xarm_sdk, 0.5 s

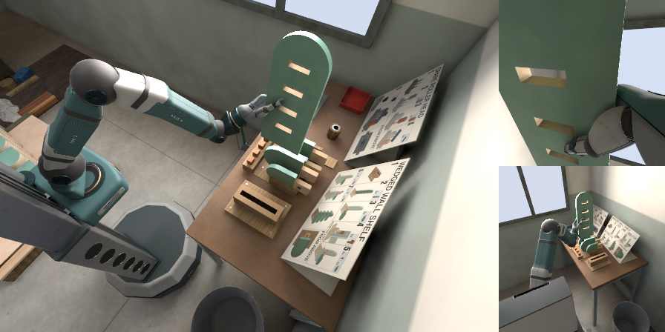R 533 -475 381, 5 -72 69, 100 0 -7, 12, tips 15 32 127, 22 58 127, 4 59 129. Base. Camera 52 -678 900, 41 28 -87, 53 -85 -2
arm.set_servo_cartesian([533.2, -475.3, 381.0, -6.1, 45.7, -94.6])
arm.set_gripper_position(106)
arm.move_thumb(15.1, 31.7, 126.8)
arm.move_index(22.4, 58.4, 127.3)
arm.move_middle(4.4, 59.1, 128.8)
base.move(0.0, 0.0, 0.0)

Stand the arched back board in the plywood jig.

arm.set_servo_cartesian([529.1, -474.1, 382.6, -5.0, 42.9, -95.0])
arm.set_gripper_position(0)
arm.move_thumb(15.3, 62.6, 115.8)
arm.move_index(20.3, 41.6, 121.1)
arm.move_middle(4.9, 45.3, 122.7)
base.move(-0.1, 0.0, 0.0)
